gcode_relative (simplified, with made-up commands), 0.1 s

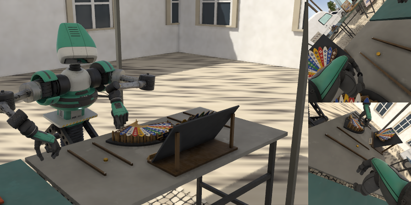R 507 -477 119, 0 0 -100, 25 97 0, 33, tips 15 23 124, 23 71 125, 6 71 125, -10 40 66, -21 39 60. L 479 -52 118, 0 1 -100, -91 41 0, 4, tips 18 -32 107, 18 -60 108, 7 -44 69, -10 -41 61, -21 -40 55. Base. Camera 1786 -1180 757, -65 70 -28, 74 68 -1

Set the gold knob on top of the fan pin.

T1 G91 G1 X0.0 Y0.0 Z0.0 A0.0 B0.0 C0.0 S32.6
T2 G91 G1 X0.0 Y0.0 Z0.0 A0.0 B0.0 C0.0 S1.5
M100 (base) -14.5 19.3 2.6
